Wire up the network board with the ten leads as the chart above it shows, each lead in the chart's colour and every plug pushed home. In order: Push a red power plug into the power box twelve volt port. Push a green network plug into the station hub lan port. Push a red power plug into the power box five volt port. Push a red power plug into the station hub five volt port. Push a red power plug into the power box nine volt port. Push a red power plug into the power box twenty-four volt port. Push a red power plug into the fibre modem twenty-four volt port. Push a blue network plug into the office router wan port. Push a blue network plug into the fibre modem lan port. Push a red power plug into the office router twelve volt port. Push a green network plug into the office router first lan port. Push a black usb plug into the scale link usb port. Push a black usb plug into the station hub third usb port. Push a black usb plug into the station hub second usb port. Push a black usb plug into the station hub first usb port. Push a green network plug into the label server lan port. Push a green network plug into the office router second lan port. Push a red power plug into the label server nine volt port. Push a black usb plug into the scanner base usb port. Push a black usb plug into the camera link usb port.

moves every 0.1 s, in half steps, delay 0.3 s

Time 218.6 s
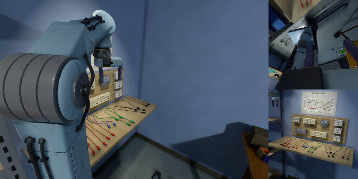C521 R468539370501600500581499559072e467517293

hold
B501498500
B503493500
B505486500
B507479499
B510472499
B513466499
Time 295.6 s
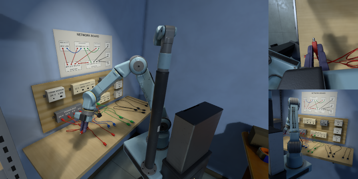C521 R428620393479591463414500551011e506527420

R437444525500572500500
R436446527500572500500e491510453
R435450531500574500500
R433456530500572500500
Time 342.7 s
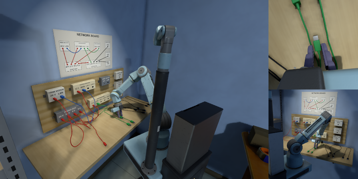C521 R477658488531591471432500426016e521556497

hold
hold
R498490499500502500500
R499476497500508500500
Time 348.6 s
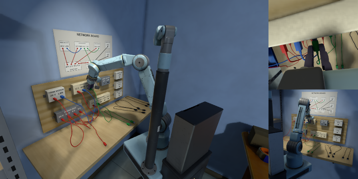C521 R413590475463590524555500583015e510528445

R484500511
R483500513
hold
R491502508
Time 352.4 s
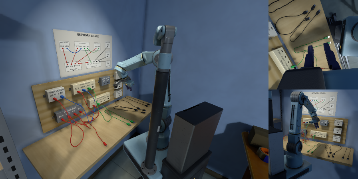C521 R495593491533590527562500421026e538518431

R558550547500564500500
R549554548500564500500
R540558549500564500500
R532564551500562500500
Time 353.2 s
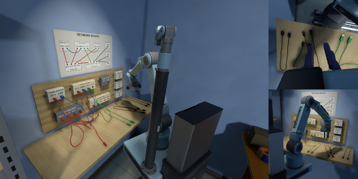C521 R518616512541590487469500405026e525527458

R475596538501516503500
R472584527
R475564519
R482542511e487526525
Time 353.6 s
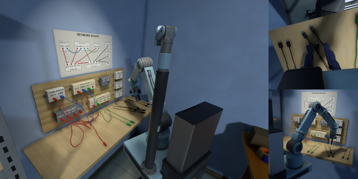C521 R516636522535590475441500419026e515539476

R490522505e497514514
R497510503
hold
hold
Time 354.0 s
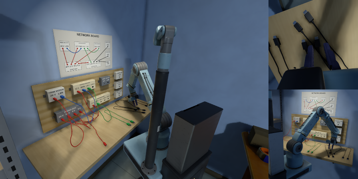C521 R512649525534591475440500420026e512546482

hold
R500504500
R502512501500498500500
R502524501501494498500
R502532501501494498500
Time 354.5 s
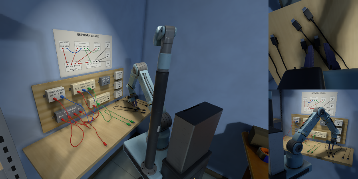C521 R511650526534591475441500419026e512546482

R500532500500496500500
R500526500
R499518502
R499510502500500500474
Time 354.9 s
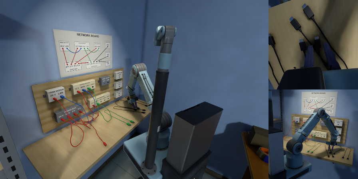C521 R512656526535590476443500418026e510549485

R500504500
hold
hold
hold
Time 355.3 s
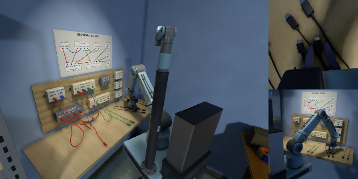C521 R512659526535591476444500417023e509551486

hold
hold
hold
R500490500500496500500
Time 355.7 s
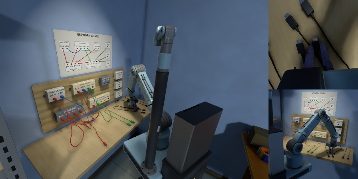C521 R512659526535591476444500417017e509551486

R499478502500490500500
R499464502500470500500
R501456504500448500500
R498452506500432500500
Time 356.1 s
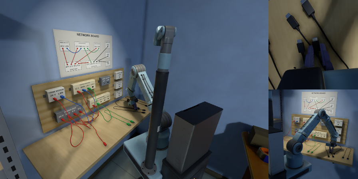C521 R512657526536591478447500415016e509549484

R495454509500424500500e516460459
R490456511501420498500e520462460
R485460514501420498500
R476464515500420500500
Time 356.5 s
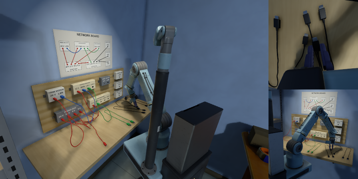C521 R511647527542591497493500400016e512541476

R469468517500420500500
R466476520502420501500
R461484523502420501500
R458490526500420500500
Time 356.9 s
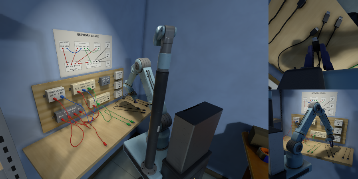C521 R506638531536591522553500415016e516534468

R456494525500420500500
R454496525502420501500
R454498523502418501500
R454502523500420500500e544506534
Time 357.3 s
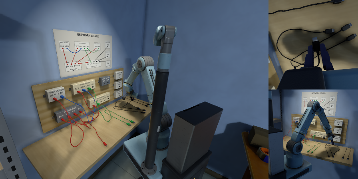C521 R497636536517591539592499461016e520532467

R454504523499420502500
R456504523499422502500
R458504520500424500500
R457506521500428500500
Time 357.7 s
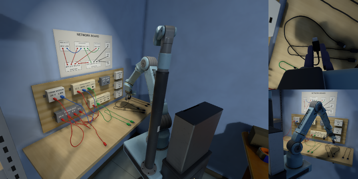C521 R486636541491590542597500523016e529533473

R457506521499434502500
R456504523499446502500
R458504526499462502500
R461506523497478501500
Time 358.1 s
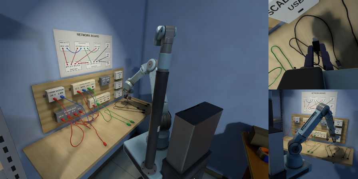C521 R477637545470590531571499571016e542541487

R470506520
R481502513500498500500
R490500505
R497500501
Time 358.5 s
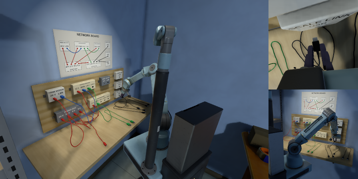C521 R468638551464590524556500583016e544550497

hold
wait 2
R501500504
R504498508
R505498510
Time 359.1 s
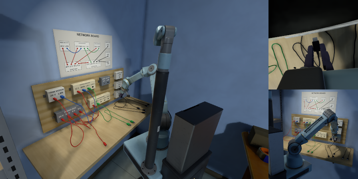C521 R467638551464590524556500583016e543551497

R503498509e511510510
R501498509e509510509
R501498511e504506506
R497498509e499504504
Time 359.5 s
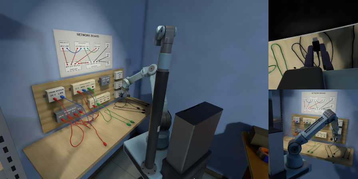C521 R468637553465590524556500583016e544552498

R495498509e497504503
R494500506e494506504
R492500506e494506504
R489500507e492506504
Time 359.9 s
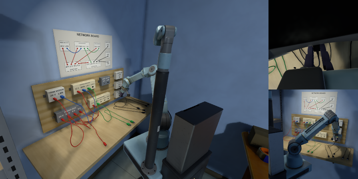C521 R467637555464590524556500583016e544553500

R487500508e492506504
R486500510e492506504
R485500512e492506504
R483500513e492508506
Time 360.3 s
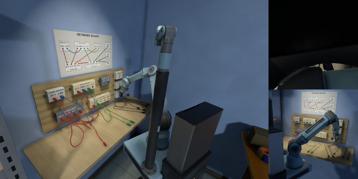C521 R466637556465591523556500583016e543554500

R483500513e492508506
R489500509e497504503
R494500506e503500499
R497500503e505498497
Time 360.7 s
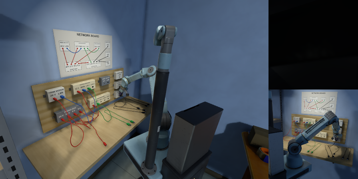C521 R465637557466591523556500583016e542555501

R499500502e505496497
R502500501501498503500e503496499
Re501498498
hold
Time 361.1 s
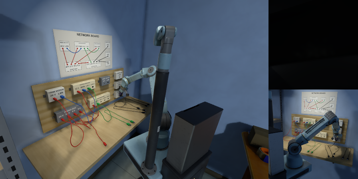C521 R465637557465591524556500583016e542555501

hold
R500500500500500500510
R500500500500500500508
hold
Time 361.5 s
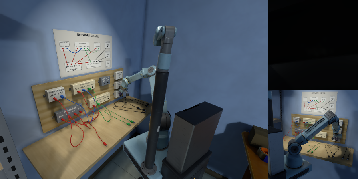C521 R465637557464590523555500583016e543555501

hold
hold
R500498500
R501498498
R504492495
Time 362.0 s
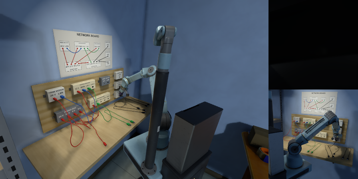C521 R465637557464590523555501583025e542555501

R512486489500502500500
R532476479500514500500
R552468469500528500500
R556472470501548498500
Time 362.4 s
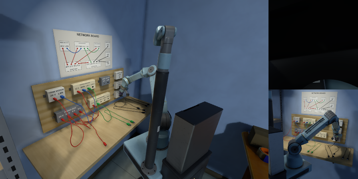C521 R466635556464590524556500583025e544553499

R549484479500566500500
R544490481500576500500e449450430
R548490482500578500500
R548494482499580497500
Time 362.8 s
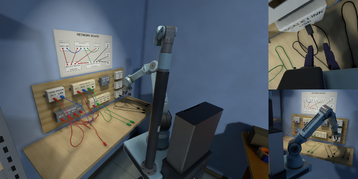C521 R477630550474590535581501559025e541539485

R549496480499580497500
R549498480500580500500
R550500483500580500500
R550504483499580497500
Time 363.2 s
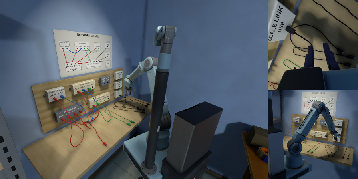C521 R488628546498591542600501503025e530533473

R550506483499580497500
R548510482498580499500e482510509
R548512482498580499500e486512516
R547516486499580497500e487516521
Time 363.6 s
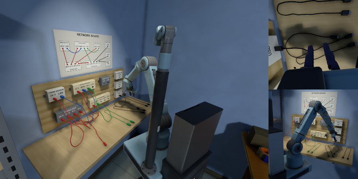C521 R499629542523590536584501446025e524532469

R543520485500580500500
R540526488500580500500
R535528489498578499500
R528534491498578499500
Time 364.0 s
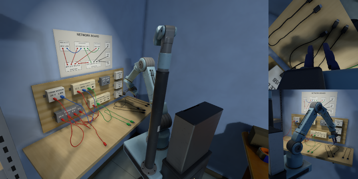C521 R510632538539591516536501407025e521535473

R526538492500578500500
R519540494500570500500
R512540496500562500500
R505538497499546502500
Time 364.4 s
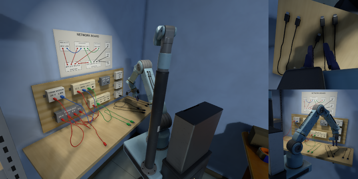C521 R517639536541591491477500403025e519542481

R504536499499532502500e506522527
R503526499500516500500e504514518
R500514500500506500500
hold
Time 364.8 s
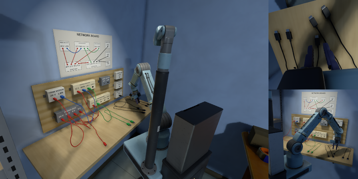C521 R518648535535591476443500418025e518548488

hold
hold
R503504499
R505512497
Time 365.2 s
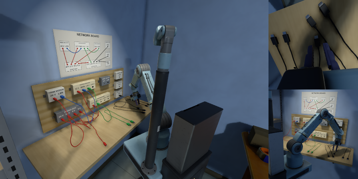C521 R518650535534591475441500420025e518549489

R505526497
R503534499500498500500
R500534500
R500528500
R500518500
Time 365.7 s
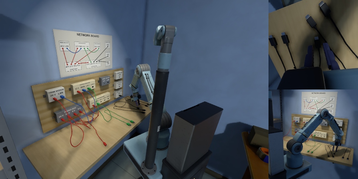C521 R519654535534591475441500419025e518551491

R500510500500500500475
R500504500
hold
hold
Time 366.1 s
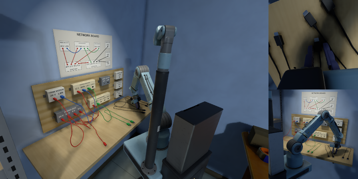C521 R519659535534591475441500419025e517553493

hold
hold
hold
hold
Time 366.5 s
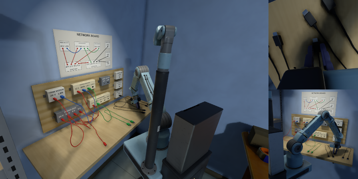C521 R519659535534591475441500419017e517553493

R500490500500498500500
R498478499500492500500
R494460494500472500500
R489448490500452500500
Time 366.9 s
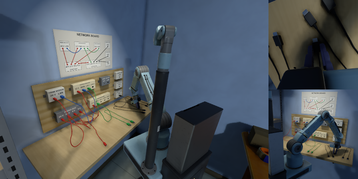C521 R519658535534591475442500419017e517553492

R480444483500438500500
R472450478501430498500e504454444
R464458475501426498500
R461462472500426500500
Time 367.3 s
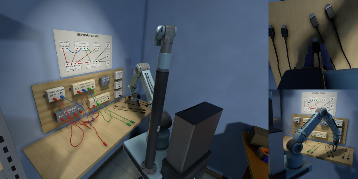C521 R517648533540591488472500404016e517544483

R455468470500426500500
R453472472501426498500
R449476470500426500500
R444480471500426500500
